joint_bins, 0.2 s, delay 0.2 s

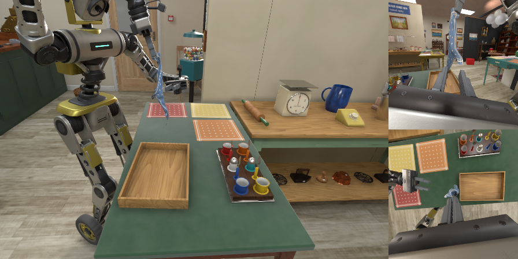R joints 150 18 -121 104 -43 61 27, 393 -12 421, 24 19 -95, 62 -78 0, 2. L joints -4 44 -8 112 135 -57 -97, 373 137 243, 21 -97 9, -95 -23 -21, 28. Torso joints 428. Base. Camera 909 -700 543, -38 80 -46, 89 45 4

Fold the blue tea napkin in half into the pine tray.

133 121 124 128 129 128 150 0 131 124 126 125 126 127 124 64 128 128 128 128
